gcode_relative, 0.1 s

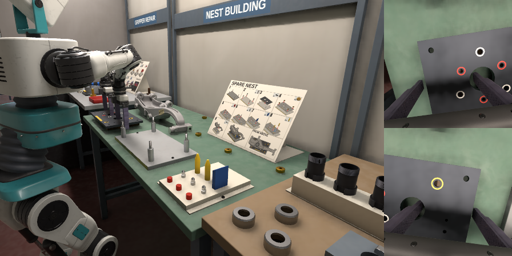R 496 93 7, 0 0 -100, -41 -91 0, 122. L 602 331 16, 0 0 -100, -41 -91 0, 122. Base. Camera -378 -909 384, 81 51 -30, 53 -85 0

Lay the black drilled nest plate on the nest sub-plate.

T2 G91 G1 X-0.2 Y0.1 Z-0.9
